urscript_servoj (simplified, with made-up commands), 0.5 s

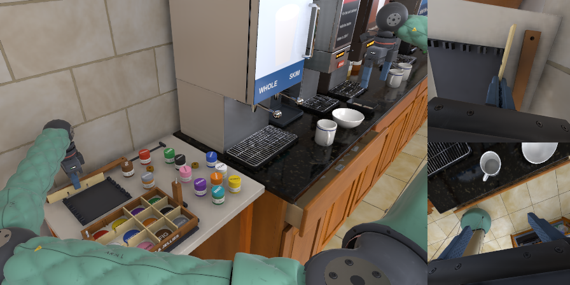R joints 148 89 -120 123 -74 112 -143, 509 -538 329, 0 0 -100, 0 -100 0, 110. L joints 85 47 -87 71 87 -87 -61, 948 438 46, 0 0 -100, 100 8 0, 3. Torso joints 682. Base. Camera 6 503 717, 70 -48 -53, -58 -82 -2
right: servoj([2.5822, 1.5494, -2.1008, 2.1393, -1.2847, 1.9563, -2.5009])
right: rq_move(0)
left: servoj([1.4829, 0.8139, -1.5243, 1.2341, 1.5210, -1.5230, -1.0720])
left: rq_move(249)
set_torso([0.682])
set_base([0.000, 0.000, 0.0000])

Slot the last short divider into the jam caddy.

right: servoj([2.5835, 1.5475, -2.0996, 2.1377, -1.2824, 1.9578, -2.5004])
left: servoj([1.5205, 0.9750, -1.5269, 1.5575, 1.5375, -1.5616, -1.3124])
left: rq_move(255)
set_torso([0.680])
set_base([0.000, 0.000, 0.0003])
